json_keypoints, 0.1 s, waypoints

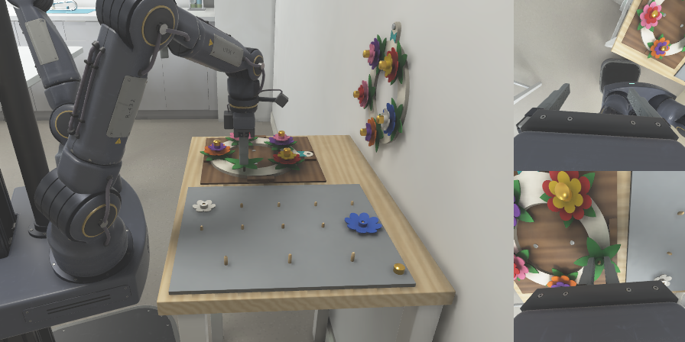R 422 -53 52, 0 0 -100, -31 -95 0, 17. L 299 278 251, 0 0 -100, 0 -100 0, 110. Base. Camera 127 -875 473, 33 82 -47, 93 -37 1
{"right": {"points": [422.4, -52.1, 171.6, 427.8, -35.1, 51.5, 416.3, -70.0, 51.6]}, "left": {"points": [299.4, 278.4, 371.4, 299.2, 213.4, 251.5, 299.2, 343.4, 251.4]}, "base": [0.0, 0.0, 0.000]}

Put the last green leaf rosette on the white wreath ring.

{"right": {"points": [422.2, -52.1, 149.6, 427.6, -35.2, 29.6, 416.7, -69.4, 29.6]}, "left": {"points": [299.2, 278.4, 371.4, 299.1, 213.4, 251.4, 299.1, 343.4, 251.4]}, "base": [0.6, 0.1, 0.000]}
